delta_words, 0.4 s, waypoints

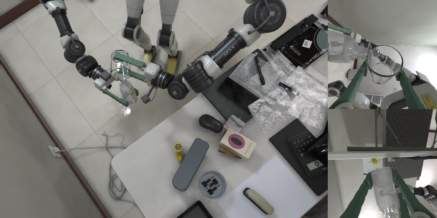R -208 957 380, 79 4 -61, 59 17 79, 49. L -219 819 465, -89 8 44, -2 -99 13, 71. Camera 985, -7 94 32, 100 7 0

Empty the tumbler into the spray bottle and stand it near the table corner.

R right 0 close 3 L right 1 up 3 near 1 tipaway 3 close 2
